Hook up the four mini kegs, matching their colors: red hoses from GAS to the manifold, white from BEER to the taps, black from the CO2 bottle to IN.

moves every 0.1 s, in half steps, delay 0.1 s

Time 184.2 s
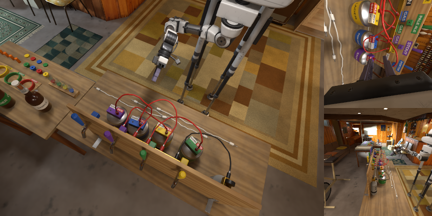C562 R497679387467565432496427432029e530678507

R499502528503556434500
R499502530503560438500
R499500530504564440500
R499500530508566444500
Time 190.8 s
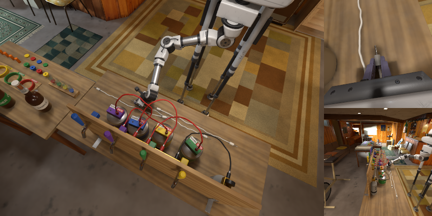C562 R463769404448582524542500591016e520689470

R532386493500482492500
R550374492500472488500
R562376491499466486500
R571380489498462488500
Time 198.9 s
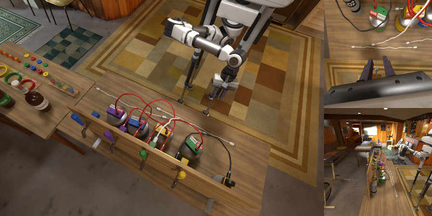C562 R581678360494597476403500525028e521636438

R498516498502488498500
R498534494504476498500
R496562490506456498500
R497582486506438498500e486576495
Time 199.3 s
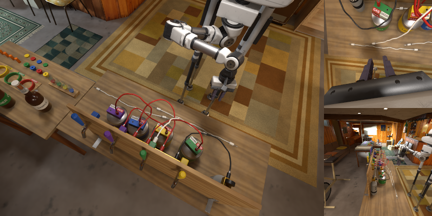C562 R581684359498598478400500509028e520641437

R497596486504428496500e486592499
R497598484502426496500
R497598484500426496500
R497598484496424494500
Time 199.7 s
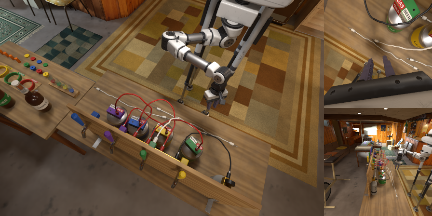C562 R580701357510598482406503466028e518655437

R497598484494424494500
R497598484492426492500
R499602482490426492500
R501606480488428492500e512580500
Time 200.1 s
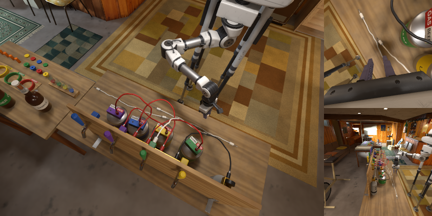C562 R579721353523596487435505424028e518670438

R509608474488440494500
R517606471490454494500
R521592469494474496500
R523572473
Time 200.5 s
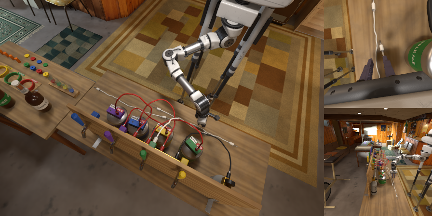C562 R581742348533594491469502405028e521684435

R517548481
R512530488
R504514494
R502504498498500500500
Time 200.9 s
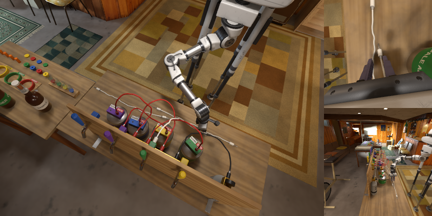C562 R585752344533594491470501405028e525690430

hold
hold
hold
R502518496504502508500
R502538494505504516500
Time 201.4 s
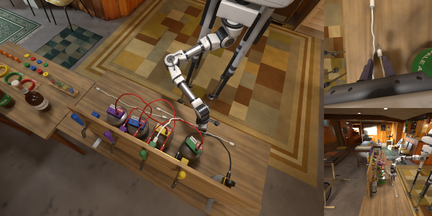C562 R585752344533594490470500405028e525690431

R506554492507504520500
R506558494505506518500
R508552494503504514500
R508542496
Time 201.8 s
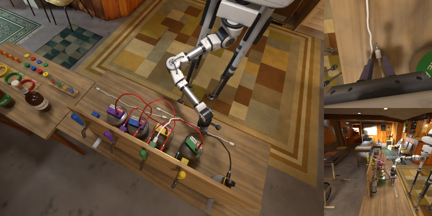C562 R586761343522597493467501406028e528690424

R508528496
R506520498e508518500
hold
hold
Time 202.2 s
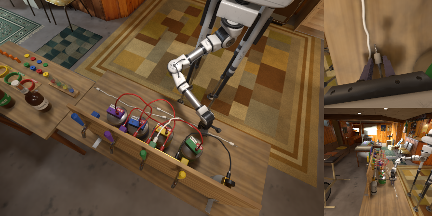C562 R587768342519598493466500406028e530694422

hold
R500500500500500500472
hold
hold
hold
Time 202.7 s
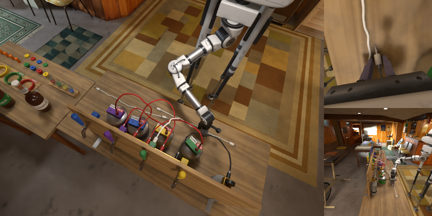C562 R587768342519598493466500406024e530694422

hold
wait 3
R500476500
R500450500498498500500
R496410504490488506500
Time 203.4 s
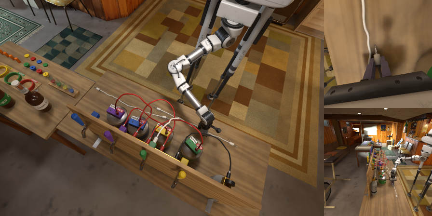C562 R587767342519598493466500406016e530693422

R492382512481478513500
R487364519473464525500
R485364525467452533500e465410535
R481364523464446539500e470408537
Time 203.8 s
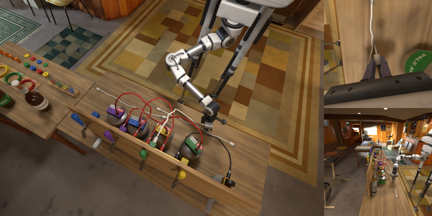C562 R586745344512598484481487403016e524680425

R475362519466446543500
R470360511470448547500
R464360505472448551500
R456362496474450553500
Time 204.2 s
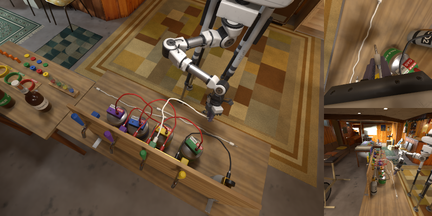C562 R581715349492591460529464412016e519654434

R450362488476452557500e502402548
R443368476478454561500
R435380463479454567500
R422422439483458569500
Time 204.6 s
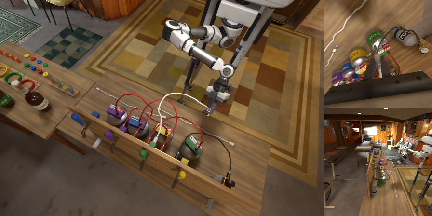C562 R571688346475576440570471434016e520635444

R419470421485464565500
R433540425490476548500
R454592442495488526500
R470612449498496510500e490576452
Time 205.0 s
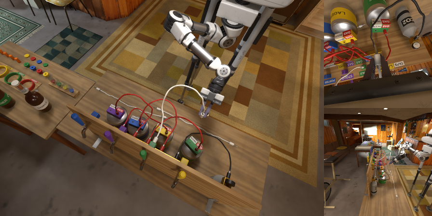C562 R556686332463558427588498453016e521635441

R470600443e494576452
R469574435
R467548435
R474526449
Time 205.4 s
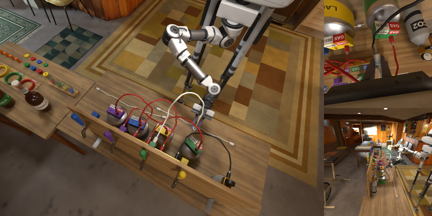C562 R551702322462556427589500454016e520646434

R483516465
R493508484
hold
R500500500
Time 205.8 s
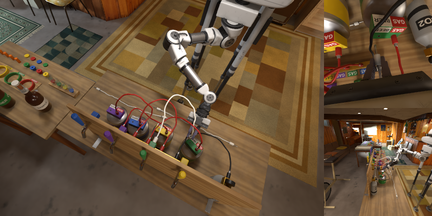C562 R547705313462556426589499454016e521649430

hold
hold
hold
hold
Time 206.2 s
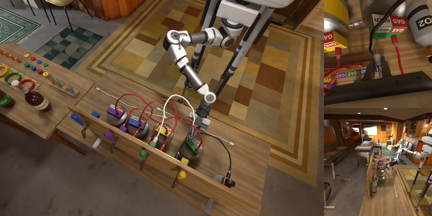C562 R547705313462556426589499454016e521649430

hold
R508498494502498500500
R514498489
R517498487
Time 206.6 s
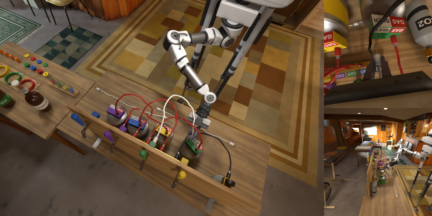C562 R548705313463557427589500455016e521649429

R514500489
hold
hold
hold
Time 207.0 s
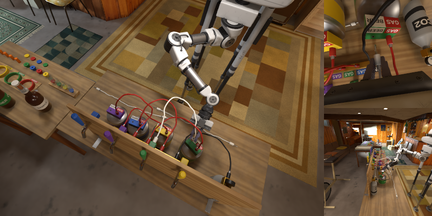C562 R550705311463557427589500455016e522649426

hold
R500500500502500502500
hold
hold
hold
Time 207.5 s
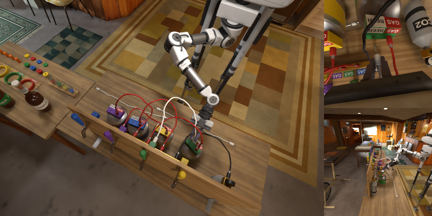C562 R550705311462557427589501455016e523648426

R500518500
R500536502
R500538500498500498500
R500524500
R500516500
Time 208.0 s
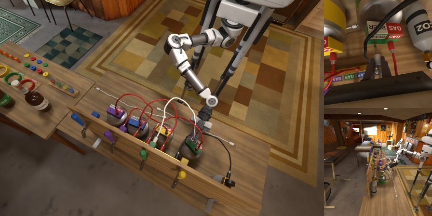C562 R550710311462557427589500455016e522652425

R500516502
hold
R500504500
hold
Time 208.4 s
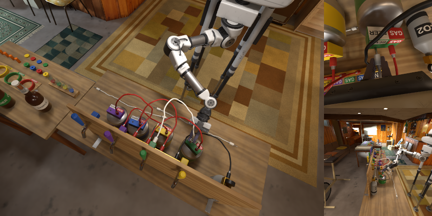C562 R550713311463557426589499455016e522654425

hold
R500510500502502502500
R500520500
R500526500504502502500
R500534500504500498500
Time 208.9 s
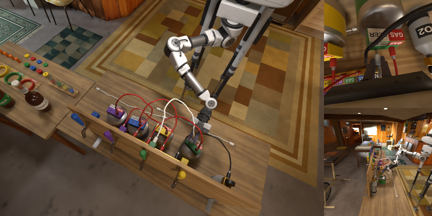C562 R550715311461556427589501454016e523655424

R500540500506500496500
R500542500508500496500
R500548500510500496500
R498552500
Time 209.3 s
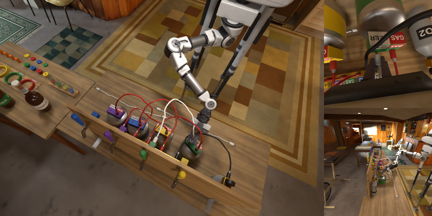C562 R550716311461557427589501453016e523656423

R498552500
hold
R500538500
R500536500508500496500
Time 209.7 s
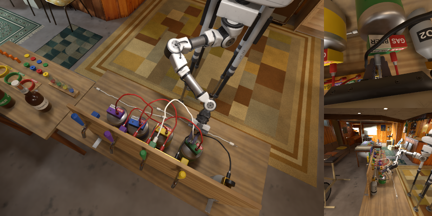C562 R550719311462558428589501454016e523657423

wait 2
R500536500
hold
R500516500504500498500
R500496502500500500500
R500492502500500502500
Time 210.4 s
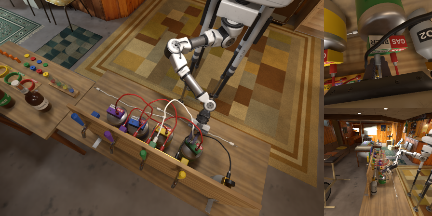C562 R550719311462558428589501454016e523657423

R500490502500500502512
hold
hold
hold
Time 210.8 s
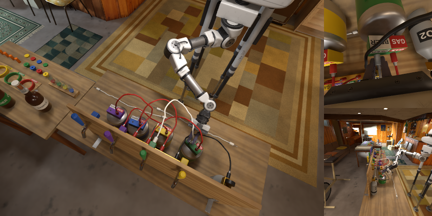C562 R550718311462557428589501454026e523656423

R502500502500500500500
R508494512496500502500
R515476527490500506500
R524450545484500509500
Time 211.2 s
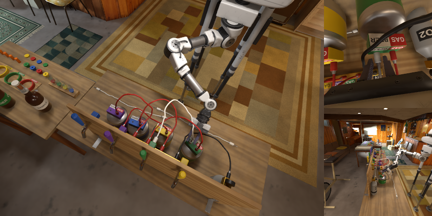C562 R551717313461556427589501454028e522656425

R530424553480500509500
R528398553480500509500e490468538
R524380547482500509500
R524374545
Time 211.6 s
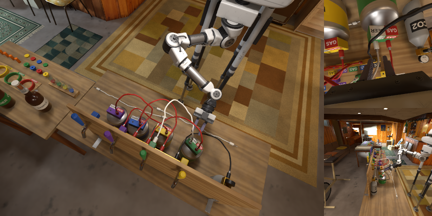C562 R555703322458545421589501454028e520652431

R524378549500502498500
R524386557509506484500
R521402563511512468500
R512438561506522450500
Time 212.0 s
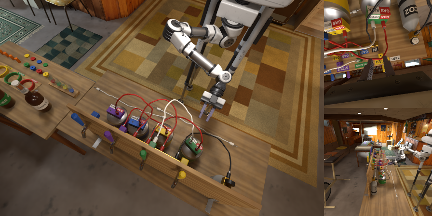C562 R561677333458546421587497451028e521634442

R498476552499534436500
R488502544493542430500
R484510541491548430500
R486512541491550434500
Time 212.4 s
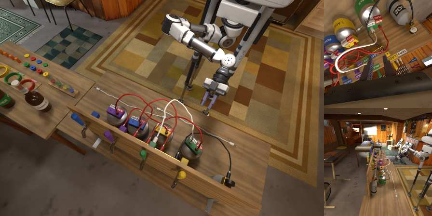C562 R561672343463560429570467436028e518639448

R486514541493552436500e487560519
R486514541493554438500
R486512541494558440500
R488510542496560442500
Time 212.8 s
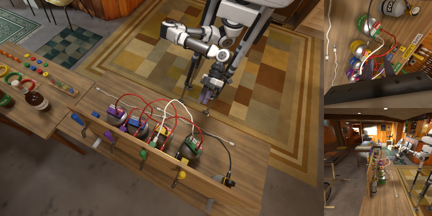C562 R558674352470573439515440421028e515653453

R488512542496560442500
R486512543498562444500
R486512543500564448500
R488510544502566450500
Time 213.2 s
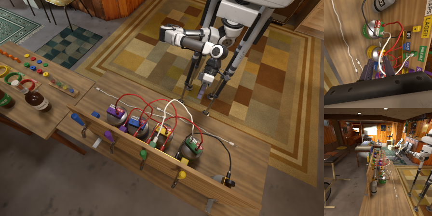C562 R556676361477583449458444428028e515660457

R488510542502568452500e501486534
R486510543504570454500e500480538
R486510543506572456500e500480538
R486512541508572460500e502472538
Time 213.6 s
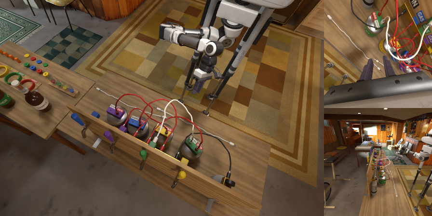C562 R553678370484590460416466458028e515658463

R484518541509574464500e504468538
R480526537509576470500
R477532535509576474500
R471544531509578482500
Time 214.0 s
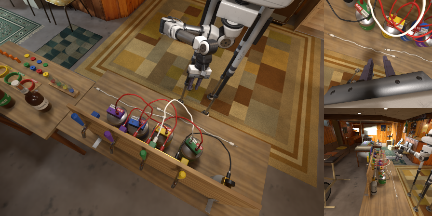C562 R550682377488596473401490506028e516654470

R467552527508578488500
R461562522508580496500
R457570518508580502500
R455576516506578510500e502468494
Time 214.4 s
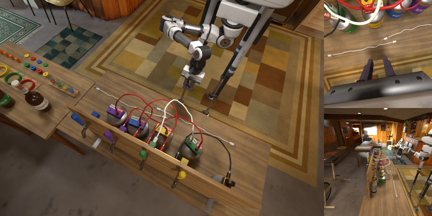C562 R543693383484598486418494557028e516654472

R453580514503578514500e503464486
R451582514499578518500e499484484
R451584512495576520500e495518476
R451582512493576524500
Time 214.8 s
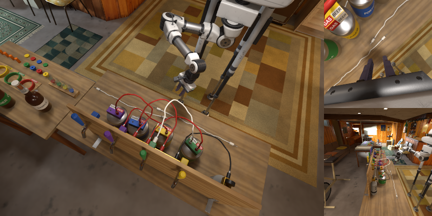C562 R534707385472596499454488588028e516650470

R453582512493576526500
R455586512489574528500
R456592510487570529500e498520456
R464604505489562530500
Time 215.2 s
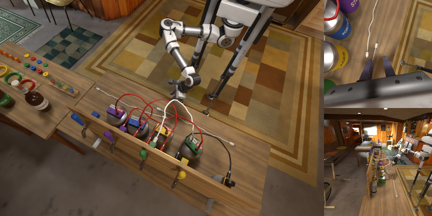C562 R523727388457589514512491599028e515658461

R472610497493550528500
R490608490495532518500
R498588488500516512500
R504560490500508506500
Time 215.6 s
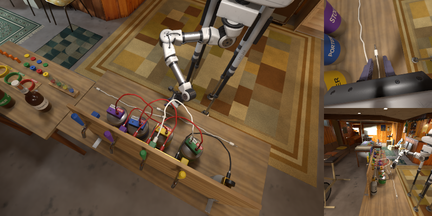C562 R519745387450583524541499591028e515666452

R502538492
R500518496
hold
hold
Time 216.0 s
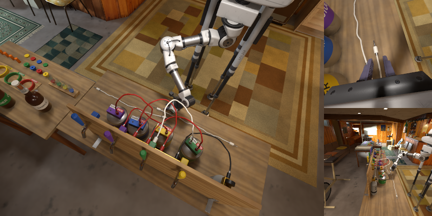C562 R519755386448582526545500589028e516672447

hold
hold
R488510504
R474522507502498500500
R459536512502496500500
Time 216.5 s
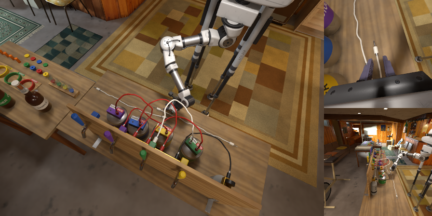C562 R517756386448582526545500590028e516672448

R451542512500496500500
R457544512
R468542509498498498500
R482538507
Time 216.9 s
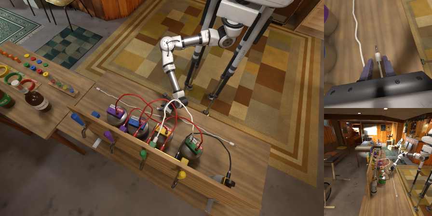C562 R509764389448582525543500590028e516674451

R488532506500498500500
R494524504
R496518502
hold
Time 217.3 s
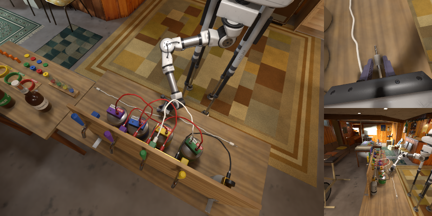C562 R506770390448582524542499591028e517678451

hold
R500502500500500500472
hold
hold
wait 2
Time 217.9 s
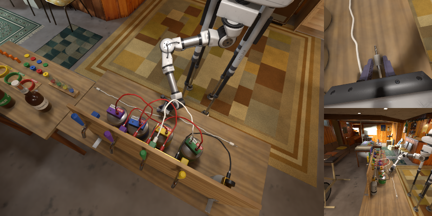C562 R506770390448582524542500591027e517678451

hold
hold
hold
R500480500
R502454498
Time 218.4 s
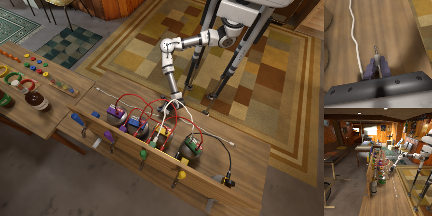C562 R506770390448582524542500591016e517678451

R508414494500498500500
R520390497500496500500
R534376493500494500500
R546376492500494500500
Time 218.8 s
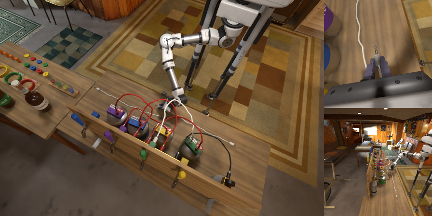C562 R508756389448582523540500591016e515669454

R554378490500492500500
R556380490500492500500e502424494
R557382486502492500500e509400480
R559382482502492498500e517392473
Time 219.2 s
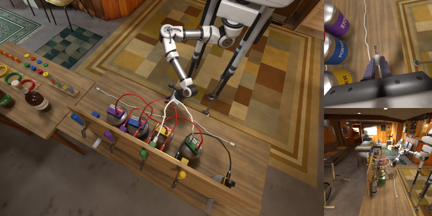C562 R520728387446582520535500594016e516650453

R563384477500492498500e527386467
R565386475500492500500e529402469
R567390469500492500500
R569394467500490500500
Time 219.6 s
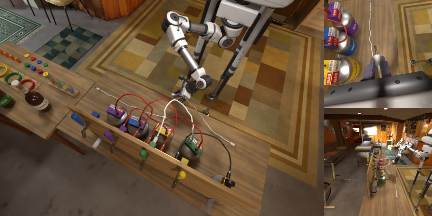C562 R531708383445582517530500595016e520634448

R570394461500490500500
R570396457500492500500
R562402440502490500500
R549414422502488500500
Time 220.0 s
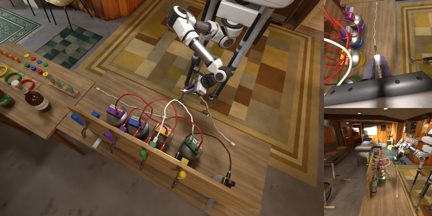C562 R545687376444582513523500597016e526623440

R528434399500486500500
R511452382500484500500
R495466372500480498500
R487476367500470496500e523528429
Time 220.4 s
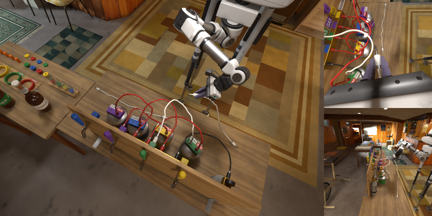C562 R552672357443582509514499599016e533618426

R483484371500456492500e510538446
R483492379500442488500
R486494399500432488500
R489500418498428492500
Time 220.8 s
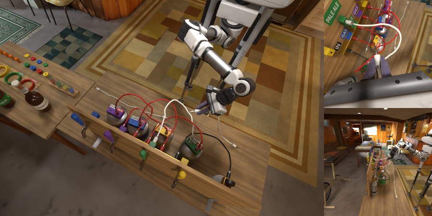C562 R550668329449586492481498598016e537625414

R489502431496428496500
R489504435496428498500
R489504437494428502500
R491508438492430506500
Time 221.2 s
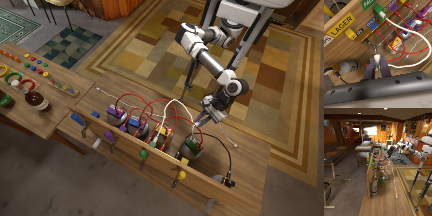C562 R548668317460587471442500581016e534628415

R487530435490438508500
R481556435490452510500
R480574445494472506500
R484572459
